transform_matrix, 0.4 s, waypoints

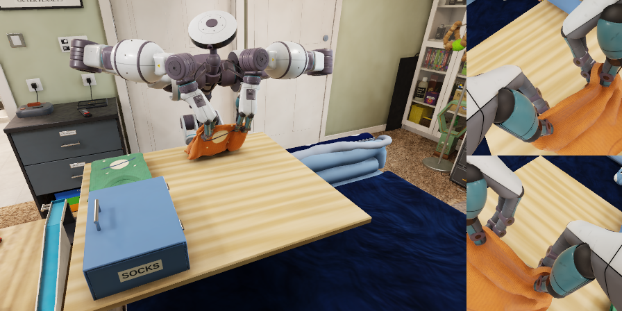R 705 -214 993, -38 9 -92, 91 20 -36, 3, tips 23 40 155, 31 63 155, 7 64 155. L 700 -79 992, -40 -9 -91, -90 22 38, 2, tips 21 -43 154, 30 -66 155, 6 -64 155. Base. Camera 1661 -479 1407, -83 32 -46, 37 93 -2
right matrix: -0.155 0.910 -0.385 0.705 0.975 0.203 0.088 -0.214 0.158 -0.362 -0.919 0.993; gripper: 0.003; thumb: 0.023 0.040 0.155; index: 0.031 0.063 0.155; middle: 0.007 0.064 0.155
left matrix: -0.161 -0.901 -0.402 0.700 -0.972 0.215 -0.092 -0.079 0.170 0.376 -0.911 0.992; gripper: 0.002; thumb: 0.021 -0.043 0.154; index: 0.030 -0.066 0.155; middle: 0.006 -0.064 0.155
base: 0.000 0.000 0.000

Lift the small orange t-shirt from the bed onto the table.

right matrix: -0.136 0.855 -0.501 0.786 0.975 0.204 0.084 -0.215 0.174 -0.477 -0.862 0.938; gripper: 0.000; thumb: 0.024 0.077 0.141; index: 0.028 0.043 0.146; middle: 0.007 0.053 0.150
left matrix: -0.143 -0.843 -0.518 0.780 -0.971 0.220 -0.091 -0.081 0.191 0.490 -0.850 0.937; gripper: 0.000; thumb: 0.025 -0.077 0.141; index: 0.029 -0.046 0.146; middle: 0.006 -0.053 0.150
